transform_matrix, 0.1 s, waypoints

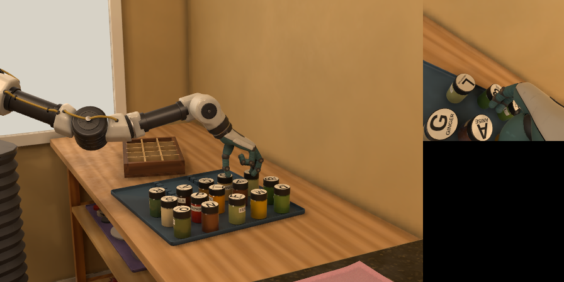R 461 -763 107, 0 0 -100, 80 -60 0, 58, tips 15 10 124, 24 83 125, 6 83 125, -10 40 66, -21 39 60. Base. Camera -860 -1678 637, 76 59 -26, 61 -79 -1
matrix: 0.603 0.798 0.003 0.461 0.798 -0.603 -0.002 -0.763 0.000 0.004 -1.000 0.107; gripper: 0.058; thumb: 0.015 0.010 0.124; index: 0.024 0.083 0.125; middle: 0.006 0.083 0.125; ring: -0.010 0.040 0.066; little: -0.021 0.039 0.060
base: 0.000 0.000 0.000

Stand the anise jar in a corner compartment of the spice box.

matrix: 0.598 0.801 0.002 0.462 0.801 -0.598 -0.003 -0.761 -0.001 0.003 -1.000 0.108; gripper: 0.057; thumb: 0.015 0.011 0.124; index: 0.022 0.083 0.125; middle: 0.005 0.083 0.125
